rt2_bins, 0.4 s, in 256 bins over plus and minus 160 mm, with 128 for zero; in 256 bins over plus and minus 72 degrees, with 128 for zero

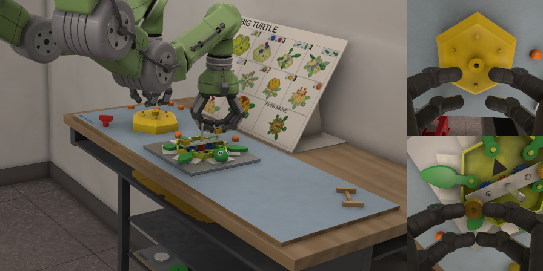R 526 22 55, 0 0 -100, -91 42 0, 15, tips 19 -17 131, 18 14 131, -18 8 128, -18 -8 128. L 469 232 70, 0 -1 -100, 4 -100 1, 27, tips 19 21 131, 18 -21 131, -18 -20 130, -18 20 130. Base. Camera -344 -1142 522, 55 77 -31, 82 -57 5

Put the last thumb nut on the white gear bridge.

0 128 126 128 128 128 128 255 128 128 128 128 128 128 128 128 128 128 128 128 128 128 128 128 128 128 201 128 128 128 128 128 128 128 128 128 128 128 128 128 128 128
